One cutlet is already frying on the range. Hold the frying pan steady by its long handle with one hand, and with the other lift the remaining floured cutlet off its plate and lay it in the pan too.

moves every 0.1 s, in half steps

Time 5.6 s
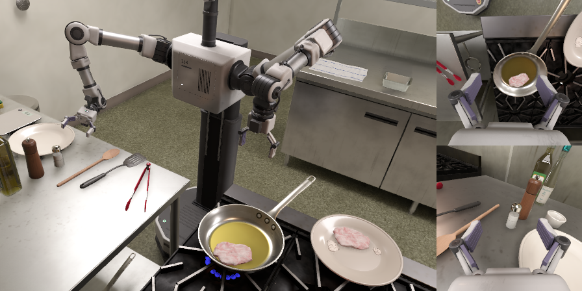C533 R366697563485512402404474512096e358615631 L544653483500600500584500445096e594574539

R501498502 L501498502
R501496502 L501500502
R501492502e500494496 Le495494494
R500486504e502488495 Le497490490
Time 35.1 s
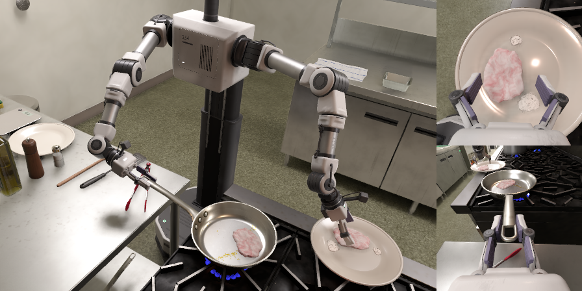C533 R457692482585530457455500411026e424630570 L628708453560578482471500404095e597602511

hold
hold
hold
hold
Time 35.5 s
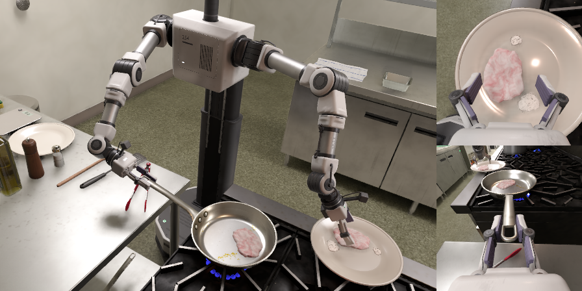C533 R457692482585530457455500411026e424630570 L628708453560578482471500404095e597602511

hold
hold
hold
hold
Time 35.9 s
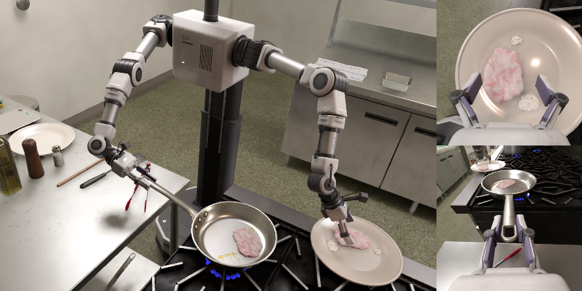C533 R457692482585530457455500411026e424630570 L628708453560578482471500404095e597602511

hold
hold
hold
hold
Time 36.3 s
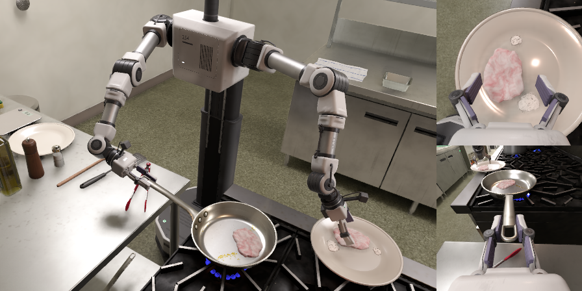C533 R457692482585530457455500411026e424630570 L628708453560578482471500404095e597602511

hold
hold
hold
hold
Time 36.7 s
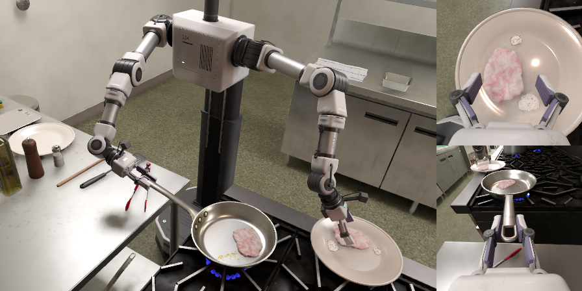C533 R457692482585530457455500411026e424630570 L628708453560578482471500404095e597602511

hold
hold
hold
hold
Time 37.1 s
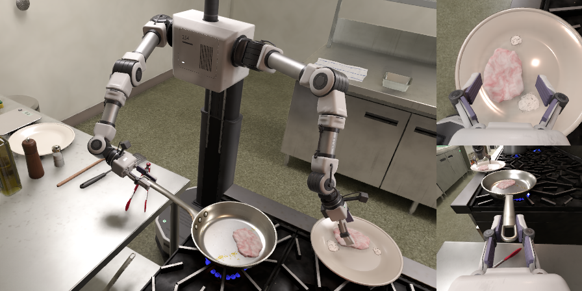C533 R457692482585530457455500411026e424630570 L628708453560578482471500404095e597602511

hold
hold
hold
hold
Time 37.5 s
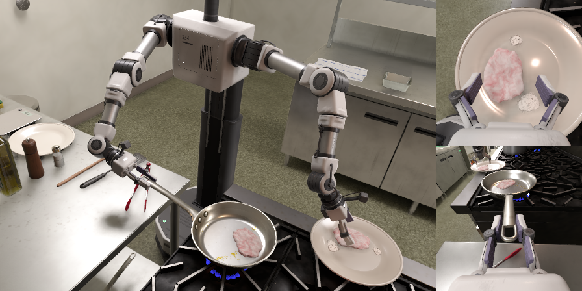C533 R457692482585530457455500411026e424630570 L628708453560578482471500404095e597602511

hold
hold
hold
hold
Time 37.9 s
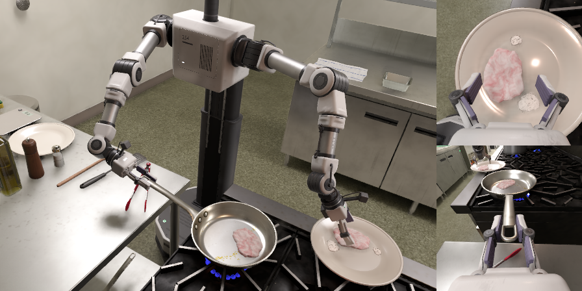C533 R457692482585530457455500411026e424630570 L628708453560578482471500404095e597602511

hold
hold
hold
hold
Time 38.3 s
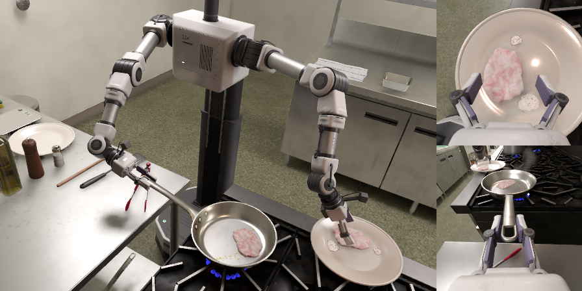C533 R457692482585530457455500411026e424630570 L628708453560578482471500404095e597602511

L501500506500502500500
L504502509
L507504510
L507504510502502499500
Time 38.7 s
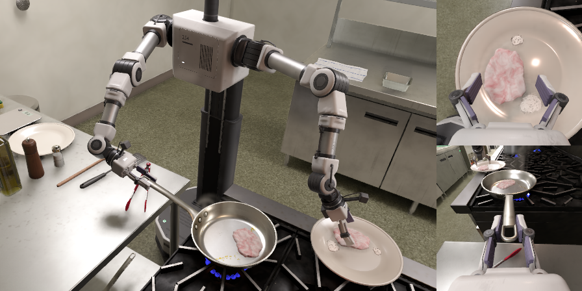C533 R457692482585530457455500411026e424630570 L629709454560578482470500405095e598603511

L504504509
L504504509
L506504508500502500500
L507504510502502499500
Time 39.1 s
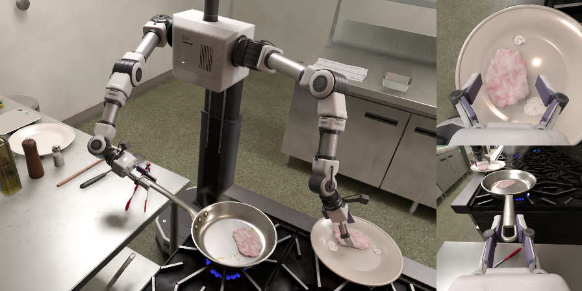C533 R457692482585530457455500411026e424630570 L630711454560578482469502405095e598604511

L505504511
L502504508
L500504504
L500504504
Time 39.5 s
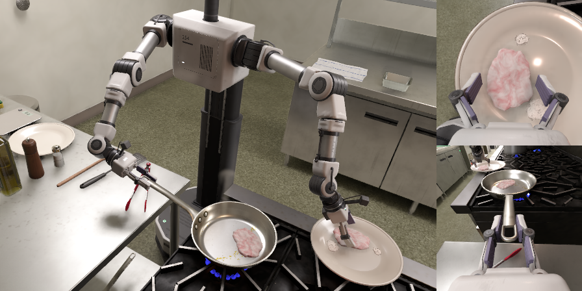C533 R457692482585530457455500411026e424630570 L631713455560578482468502405095e597605511

L501504506
L500504504
L498506505
L498506505
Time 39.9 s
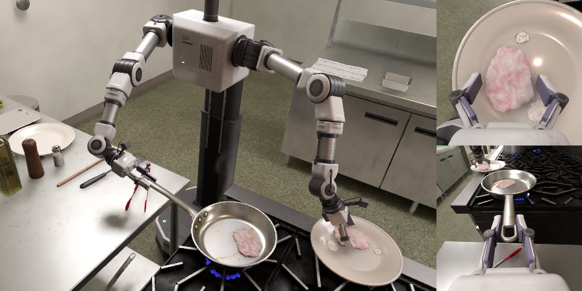C533 R457692482585530457455500411026e424630570 L631714455560578482468503405095e595606509

L500496504
hold
hold
hold
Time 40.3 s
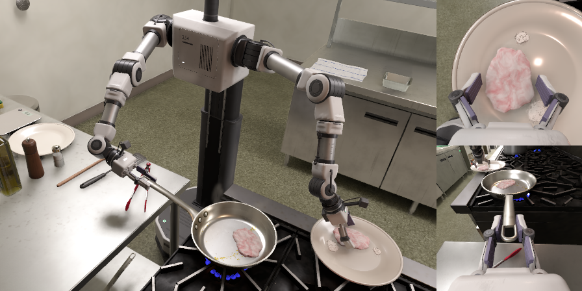C533 R457692482585530457455500411026e424631570 L631714455560578482468503405095e595606509

hold
L498496505
L498496505500500500491
L500494504
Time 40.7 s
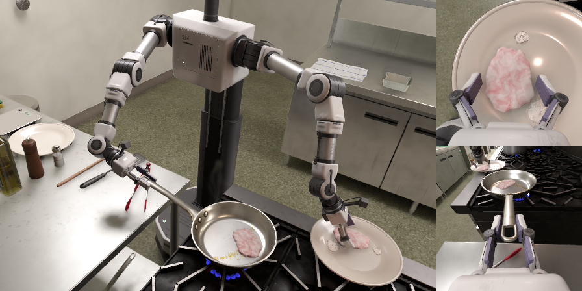C533 R457692482585530457455500411026e424630570 L631714455560578482468503405092e595606510

L500492504497500499481
hold
L501496506500500500500
hold
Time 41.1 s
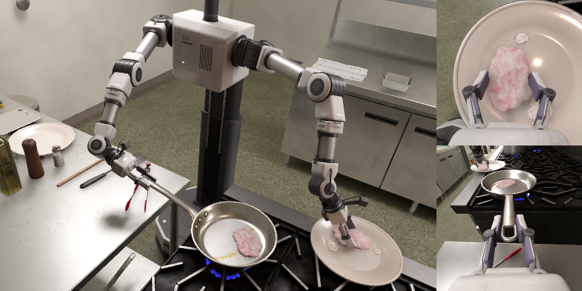C533 R457692482585530457455500411026e424630570 L631713455561577482468502405074e596605510

L500496504500500500490
L500496504496500502490
L498496505495500503490
R501496506 L500496504496500502490
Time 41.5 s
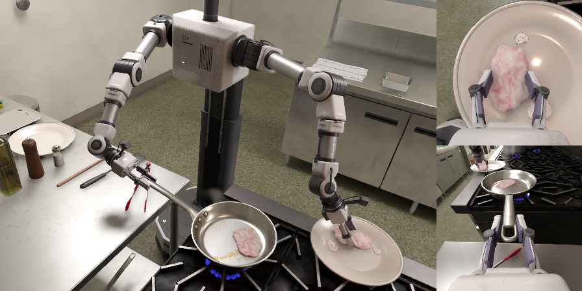C533 R457692482585530457455500411026e424630570 L631713455560578480468500405056e597605511

L502498504498500501490
L501500502500500500490
L499500503500500500490
L500500504500500500490
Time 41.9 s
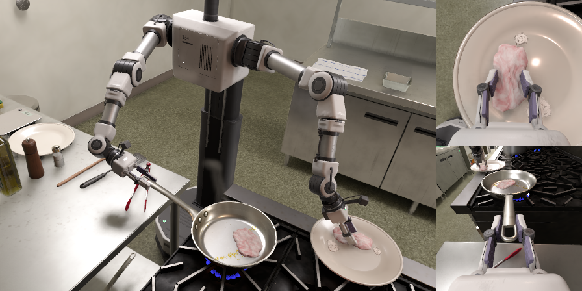C533 R457692482585530457455500411026e424631570 L630713455560578480468500405039e597605511

L503500505500500500490
L502500504500500500490
L502500504498500501495
L500500504
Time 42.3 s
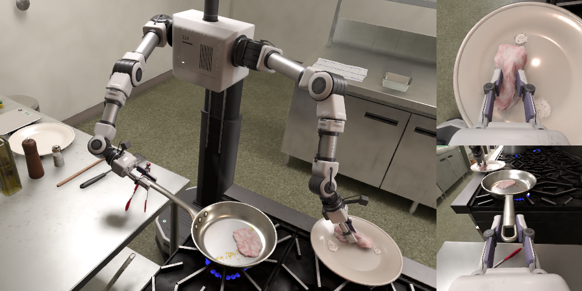C533 R457692482585530457455500411026e424631570 L631713455560578480468500405026e597605511

L500498504
L500492504
L502482504
L502464504
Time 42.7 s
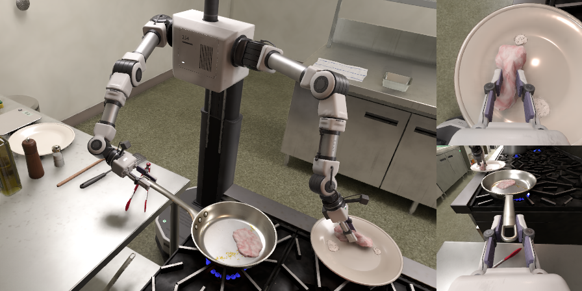C533 R457692482585530457455500411026e424631570 L631711455560578480468500405026e599604512

L501448506
L501436506
L501432506
L501438506
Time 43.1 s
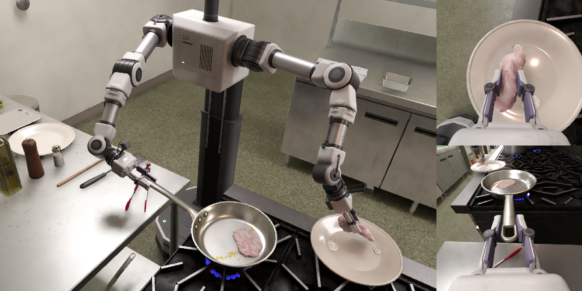C533 R457692482585530457455500411026e424630570 L630699455559578480468500405026e612602522

L503452505
L503472505
hold
hold
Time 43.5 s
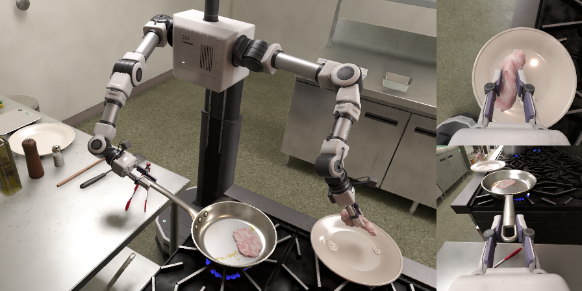C533 R457692482585530457455500411026e424631570 L631694455559578480468500405026e618605527

hold
hold
L503492510
L502492513
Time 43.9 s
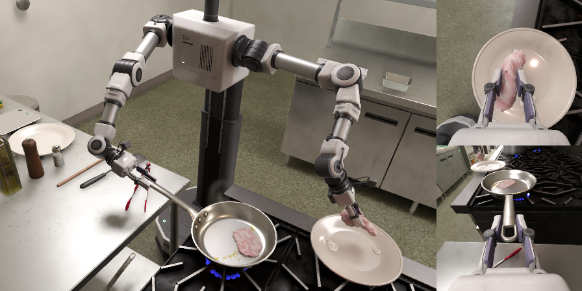C533 R457692482585530457455500411026e424631570 L631694455560578480468500405026e618605528

L501492511
hold
hold
hold
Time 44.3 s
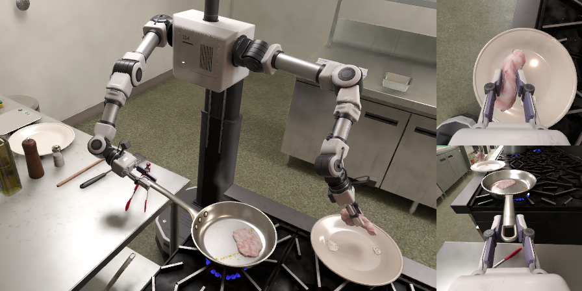C533 R457692482585530457455500411026e424631570 L631694455560578480468500405025e619606529

hold
hold
hold
hold
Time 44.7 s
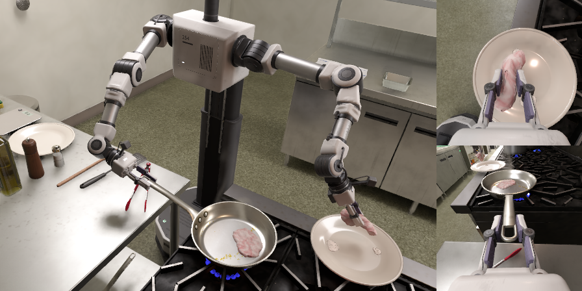C533 R457692482585530457455500411026e424631570 L631694455560578480468500405025e619606529

hold
L480492505500506500500
L456490501501510502500
L432490497502516504500
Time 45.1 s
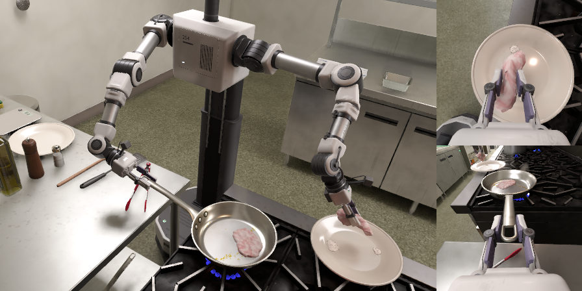C533 R457692482585530457455500411026e424631570 L626693455558578478465500406025e617604527

L415488494502520504500
L401488492504522503500
L391488490504522503500
L388490489504522503500
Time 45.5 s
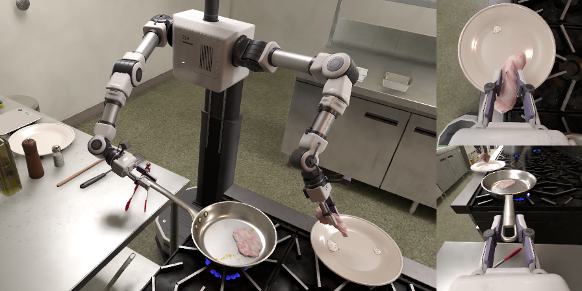C533 R457692482585530457455500411026e424631570 L605692452553579471450501413025e604592518

L388490489504522503500
L388488489503522501500
L387488488503522501500
L387488488502522499500
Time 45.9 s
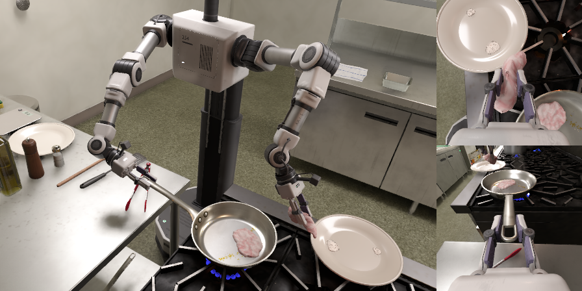C533 R457692482585530457455500411026e424630570 L581690449548580464437503422025e582582508

L389488487500522500500
L387488488500522500500
L389488487500522500500
L387488486498522501500
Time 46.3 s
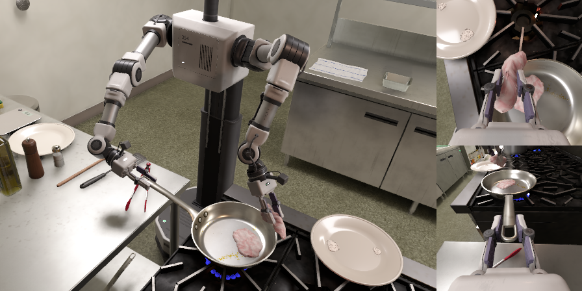C533 R457692482585530457455500411026e424630570 L557689446543580457425504434025e557577504

L387488488496522502500
L387488486496522502500
L389494487496522502500
L396510486495522503500
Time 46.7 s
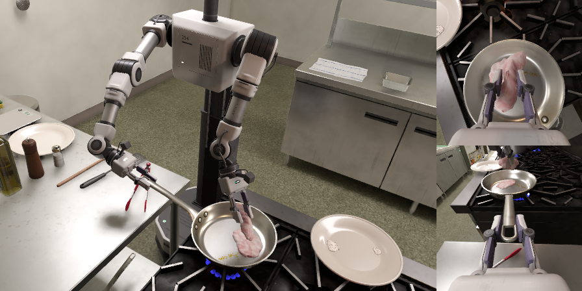C533 R457692482585530457455500411026e424630569 L532688443535579449416503446025e535576505

L408528489495520503500
L441550493496514502500
L474564497
L494562501499502503500
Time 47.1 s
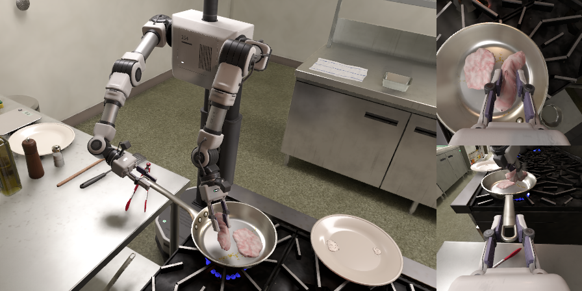C533 R457692482585530457455500411026e424630569 L519698442530578445411502454025e521586505

L501548502
L499538503
L500530504
L500522504
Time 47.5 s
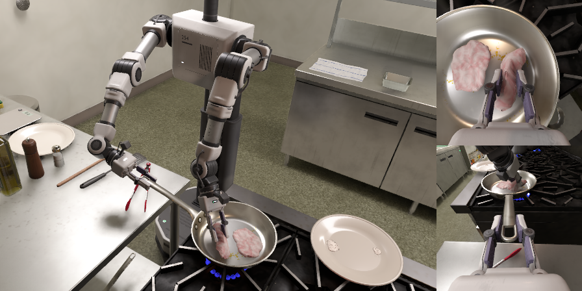C533 R457692482585530457455500411026e424630569 L519708441529578445411501455025e519594503

L500516504
hold
L501500502500502500540
L502498504500500500540
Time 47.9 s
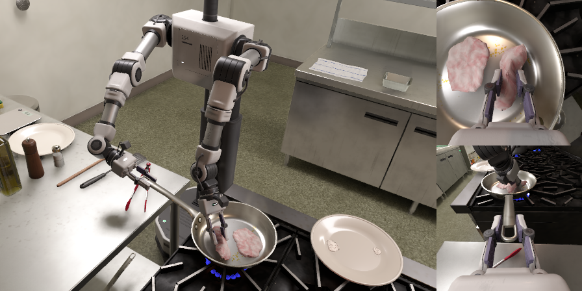C533 R457692482585530457455500411026e424630569 L519711441529578444411501455030e518597503

L502498504500500500540
hold
hold
hold
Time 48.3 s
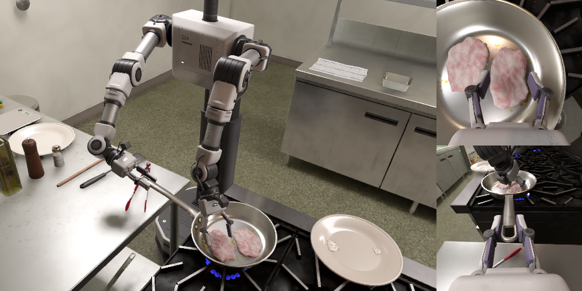C533 R457692482585530457455500411026e424630569 L519711441529578445411501455069e519597503

hold
hold
hold
hold
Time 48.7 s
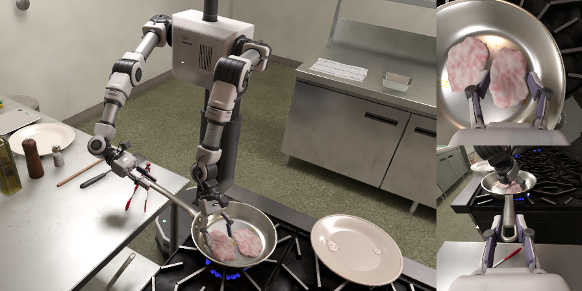C533 R457692482585530457455500411026e424630569 L519711441529578445411501455069e519597503

L500498500
hold
hold
L500498504
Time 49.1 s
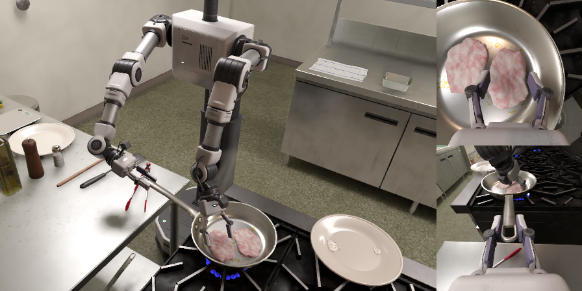C533 R457692482585530457455500411026e424630569 L519711441529578445411501455070e519597503

hold
hold
hold
hold
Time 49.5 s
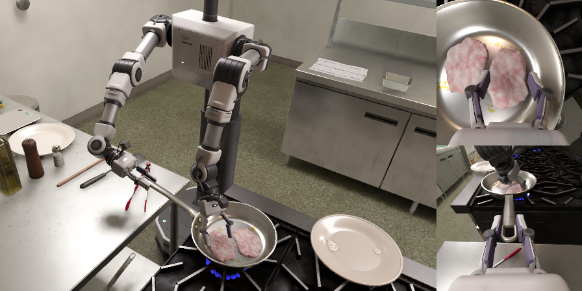C533 R457692482585530457455500411026e424630569 L519711441529578445411501455070e518597503

hold
hold
hold
hold
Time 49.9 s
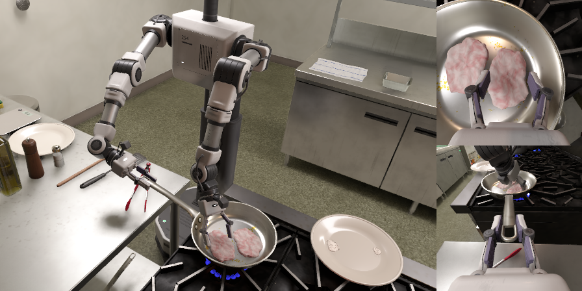C533 R457692482585530457455500411026e424630569 L519711441529578445411501455070e518597503

hold
hold
hold
hold
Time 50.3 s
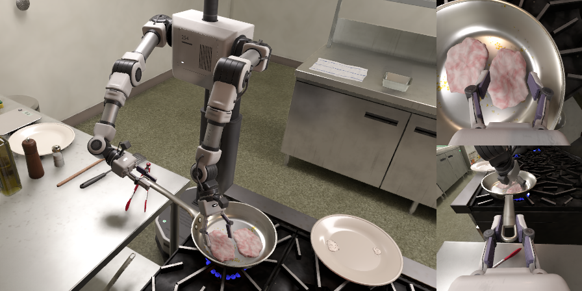C533 R457692482585530457455500411026e424630569 L519711441529578445411501455070e518597503

hold
hold
hold
hold
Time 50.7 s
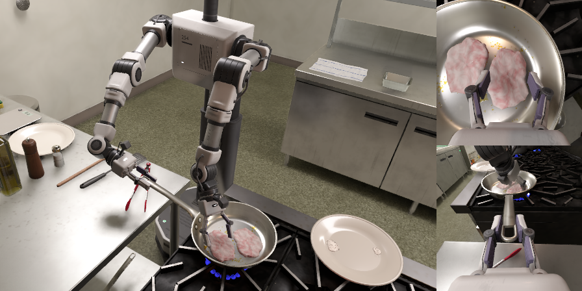C533 R457692482585530457455500411026e424630569 L519711441529578445411501455070e518597503

hold
hold
hold
hold
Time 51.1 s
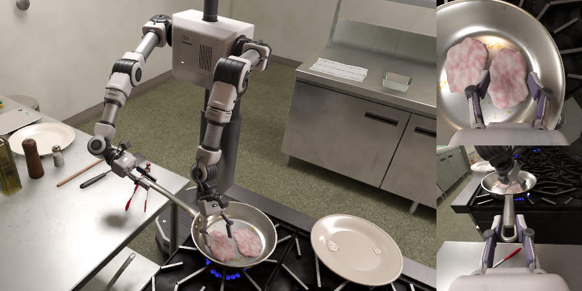C533 R457692482585530457455500411026e424630569 L519711441529578445411501455070e518597503

hold
hold
hold
hold
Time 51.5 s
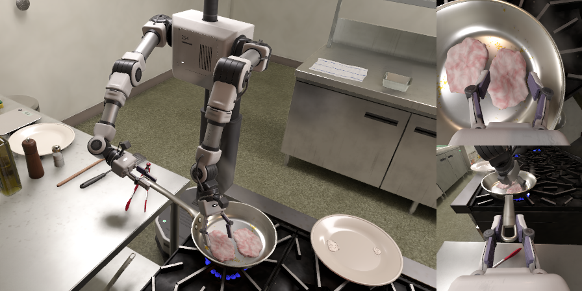C533 R457692482585530457455500411026e424630569 L519711441529578445411501455070e518597503

hold
hold
hold
hold
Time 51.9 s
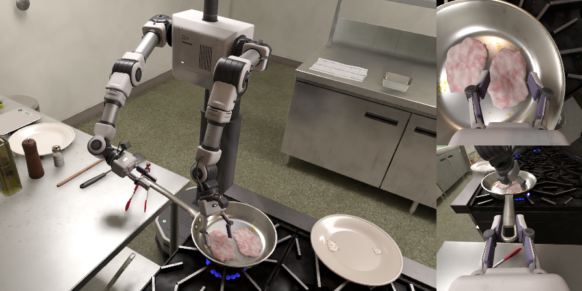C533 R457692482585530457455500411026e424630569 L519711441529578445411501455070e518597503

hold
hold
hold
hold
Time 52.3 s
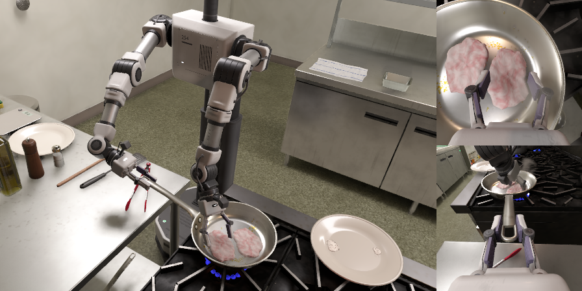C533 R457692482585530457455500411026e424630569 L519711441529578445411501455070e518597503

hold
hold
hold
hold
